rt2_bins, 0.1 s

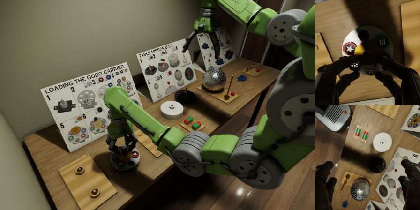R 648 38 369, 0 2 -100, 70 71 1, 126, tips 18 -74 147, 18 74 147, -18 74 147, -18 -74 147. L 475 460 76, 0 0 -100, -13 99 0, 32, tips 19 24 147, 18 -24 147, -18 -24 147, -18 24 147. Base. Camera -61 517 699, 74 -29 -61, -35 -94 2

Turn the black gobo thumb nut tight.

0 128 128 128 128 128 128 0 128 128 128 128 128 128 128 128 128 128 128 128 127 131 128 128 128 173 190 128 128 128 128 128 128 128 128 128 128 128 128 128 128 128
